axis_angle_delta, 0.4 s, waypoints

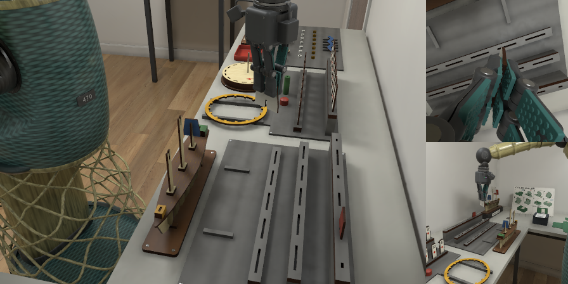R 690 28 256, 2 1 -100, 30 96 1, 3. Base. Camera 959 -615 591, -43 71 -56, 86 51 -1

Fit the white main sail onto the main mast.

position: -9.0 -6.9 1.7; rotation: -0.01 0.02 1.00 31.2; gripper: 0.0
base: 0.0 0.0 0.0
